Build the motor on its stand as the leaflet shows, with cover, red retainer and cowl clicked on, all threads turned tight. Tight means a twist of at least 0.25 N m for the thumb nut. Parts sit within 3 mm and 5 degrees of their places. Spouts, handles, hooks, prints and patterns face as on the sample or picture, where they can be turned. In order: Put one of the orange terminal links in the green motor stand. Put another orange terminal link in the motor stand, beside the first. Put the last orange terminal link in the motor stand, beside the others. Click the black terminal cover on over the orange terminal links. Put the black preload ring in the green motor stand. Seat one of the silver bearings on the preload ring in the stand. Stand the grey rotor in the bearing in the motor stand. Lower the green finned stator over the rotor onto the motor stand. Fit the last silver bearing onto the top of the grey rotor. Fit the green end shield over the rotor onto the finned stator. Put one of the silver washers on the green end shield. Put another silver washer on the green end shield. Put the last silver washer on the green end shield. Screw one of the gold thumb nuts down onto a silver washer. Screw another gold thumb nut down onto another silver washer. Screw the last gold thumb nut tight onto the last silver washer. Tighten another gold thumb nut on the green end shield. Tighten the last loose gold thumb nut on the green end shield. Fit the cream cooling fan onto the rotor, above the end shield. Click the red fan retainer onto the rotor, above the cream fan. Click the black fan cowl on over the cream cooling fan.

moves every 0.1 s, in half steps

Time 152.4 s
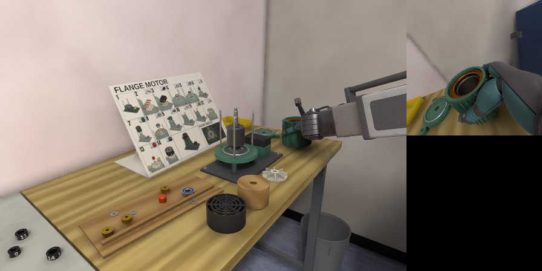C519 R583579480466548581592498540093t513492623i521606616m503604623r486604620l472598600e585549405

hold
hold
Rt507547496i499479504m501477500
hold
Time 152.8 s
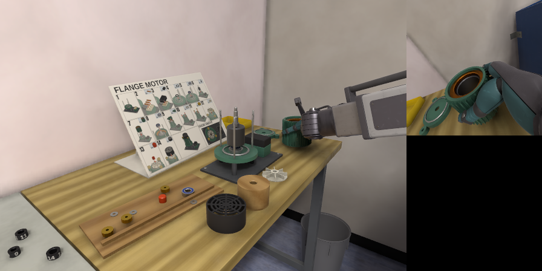C519 R583578480466548581592498540093t514492623i520607616m503603623r486603620l472598600e585549405

R500496497
R500500497
R500504497
R501504498
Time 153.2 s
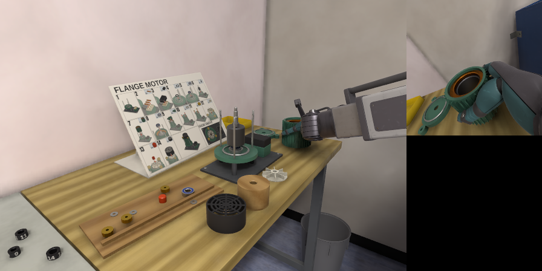C519 R583580480466548581592498540093t515492623i519606616m502603623r486603620l472598600e585550405

R501504498
R498506499t504547497i501479505
R498506499
R500508497
